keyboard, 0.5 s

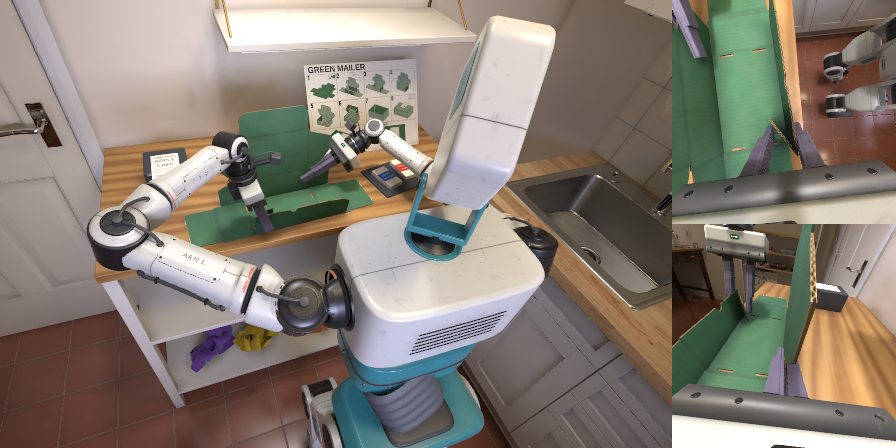R -30 717 904, -80 47 -37, -42 1 91, 2. L -123 725 713, 24 97 11, 41 0 -91, 36. Base. Camera 767, 7 71 70, 100 -9 0

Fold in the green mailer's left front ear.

R> x2 L> a74 r4 w6 i7 l7 z14
